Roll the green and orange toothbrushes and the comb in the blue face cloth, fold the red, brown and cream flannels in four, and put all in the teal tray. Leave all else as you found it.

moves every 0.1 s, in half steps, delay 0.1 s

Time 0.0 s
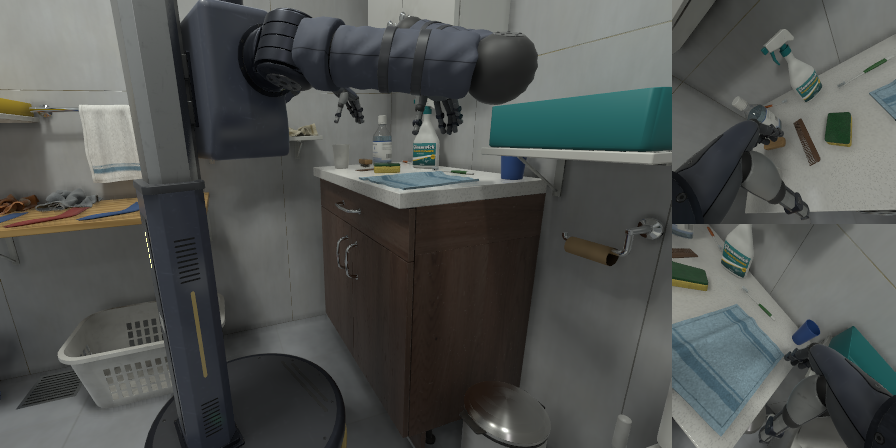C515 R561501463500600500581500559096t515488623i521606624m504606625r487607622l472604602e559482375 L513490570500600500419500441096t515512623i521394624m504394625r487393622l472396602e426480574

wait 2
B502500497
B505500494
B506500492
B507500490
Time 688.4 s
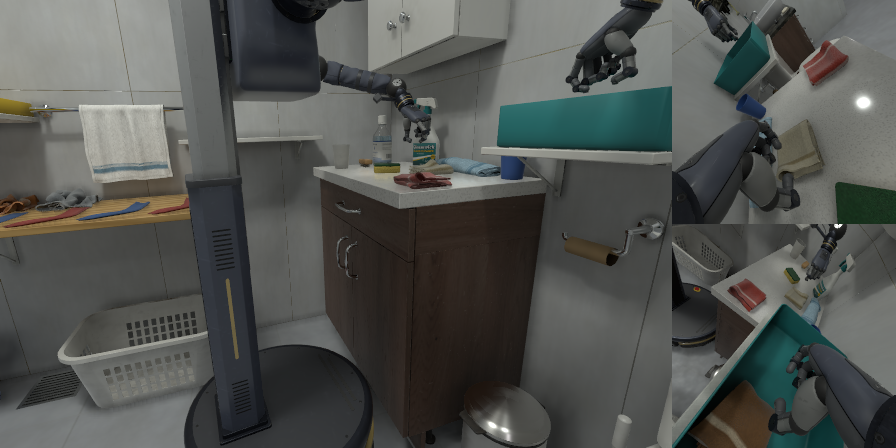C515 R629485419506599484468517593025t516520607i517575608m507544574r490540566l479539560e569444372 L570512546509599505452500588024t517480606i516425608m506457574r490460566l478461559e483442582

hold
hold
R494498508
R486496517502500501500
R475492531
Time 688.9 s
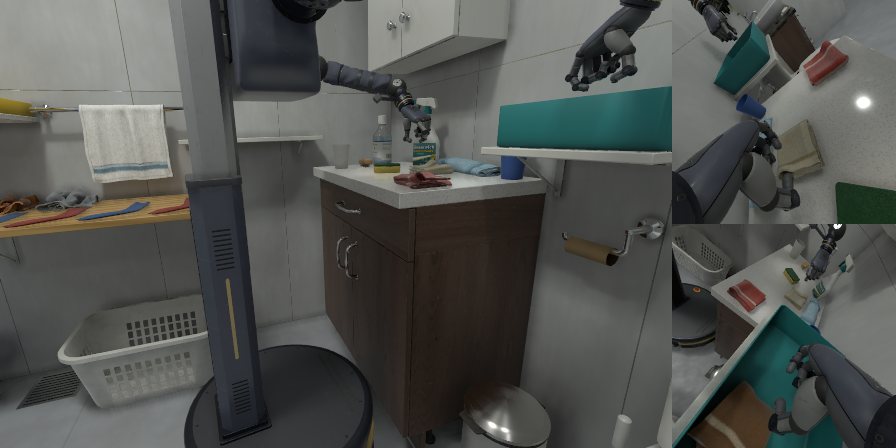C515 R629485421506599484468517593025t516520607i517575608m507544574r490540566l479539560e569445372 L570512546509599505452500588024t517480606i516425608m506457574r490460566l478461559e483442582

R466490544e496500492
R455490556502500501500e496500492
R448490561e494500491
R444492563502500501500
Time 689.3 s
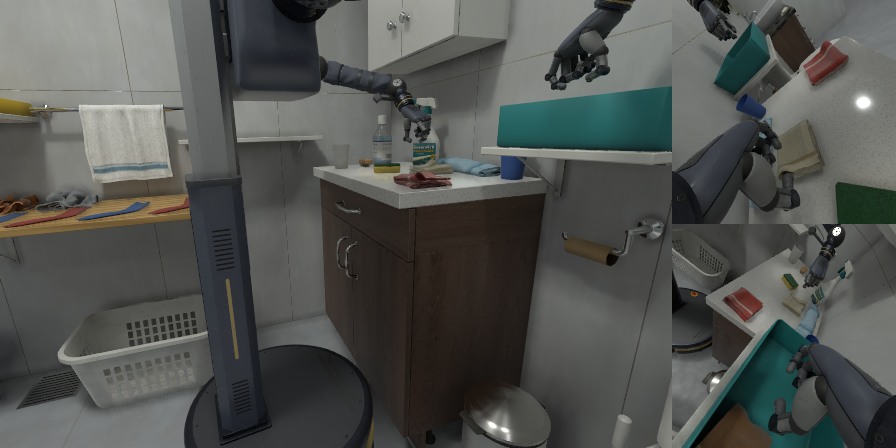C515 R620483431505599485468516593025t516520607i517575608m507544574r490540566l479539560e568445370 L570512546509599505452500588024t517480606i516425608m506457574r490460566l478461559e483442582

R443496562
R440500560
R439504557503500500500
R437508556
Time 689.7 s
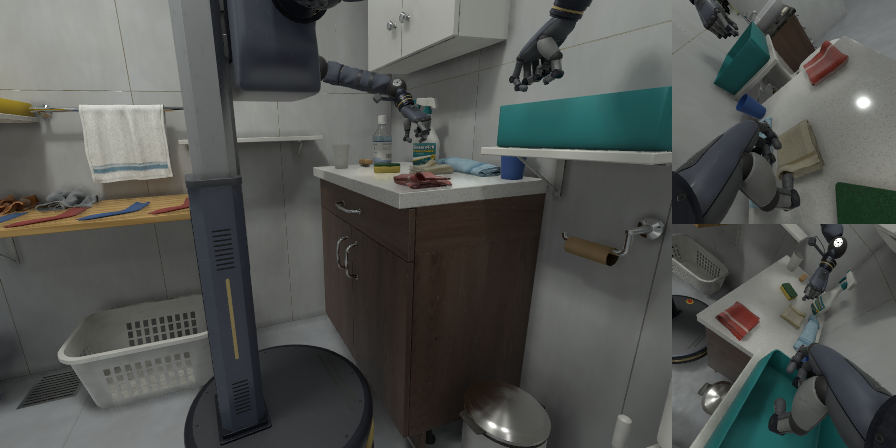C515 R607482445505599485468516593025t516520607i517575608m507544574r490540566l479539560e568447370 L570512546509599505452500588024t517480606i516425608m506457574r490460566l478461559e483442582

R437512553
R435516552
R435518552e503506510
R435524549
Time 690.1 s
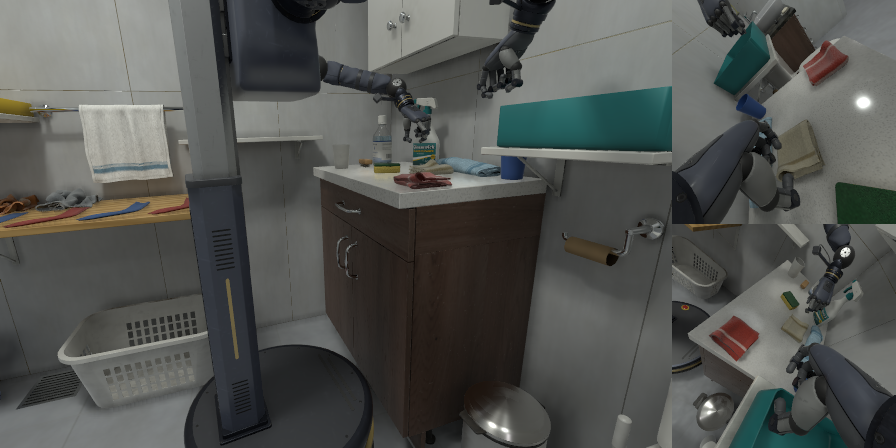C515 R591486458505599486468515593025t516520607i517575608m507544574r490540566l479539560e568449372 L570512546509599505452500588024t517480606i516425608m506457574r490460566l478461559e483442582

R437526546499500502500
R437532543
R440536543500500500500
R443542538
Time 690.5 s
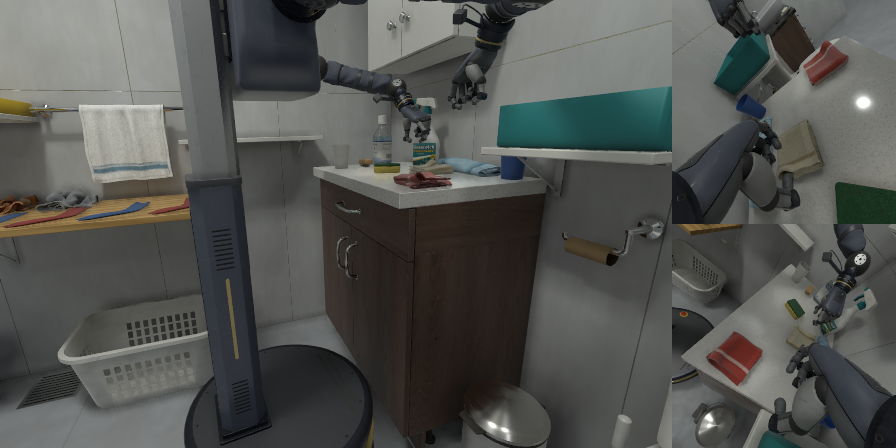C515 R579492466505599485468516593025t516520607i517575608m507544574r490540566l479539560e570452377 L570512546509599505452500588024t517480606i516425608m506457574r490460566l478461559e483442582

R445546535498500499500
R449552533
R452558532
R456562527500500500500
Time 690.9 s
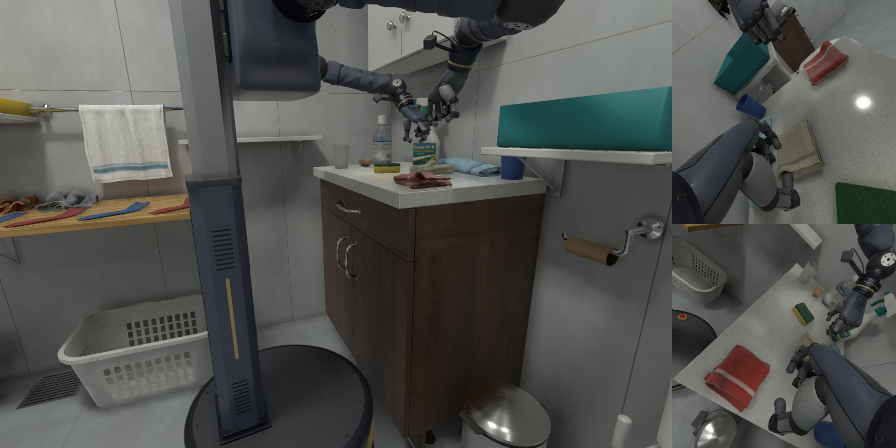C515 R568503474506599484468517593025t516520607i517575608m507544574r490540566l479539560e570459383 L570512546509599505452500588024t517480606i516425608m506457574r490460566l478461559e483442582

R459566522498500499500e496528522
R463570520e496526522
R466572520e492534521
R471568516500500500500
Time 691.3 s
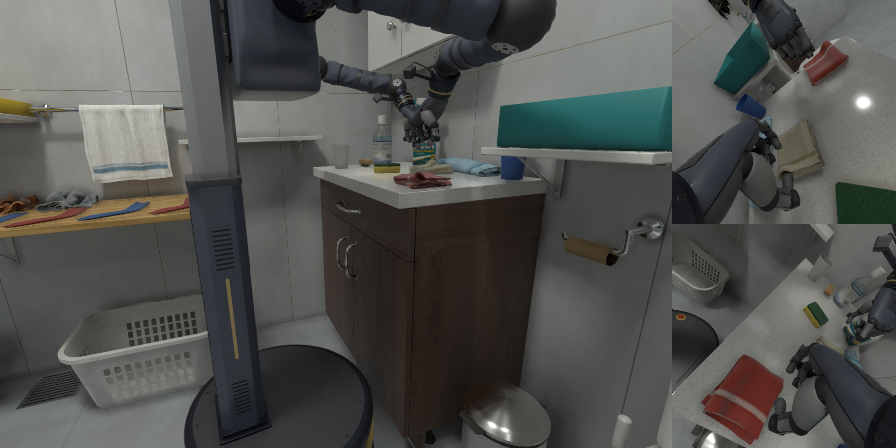C515 R559518479506598483468518593025t516520607i517575608m507544574r490540566l479539560e569466387 L570512546509599505452500588024t517480606i516425608m506457574r490460566l478461559e483442582

R476558512
R484542508498500499500
R491524506
R494510501
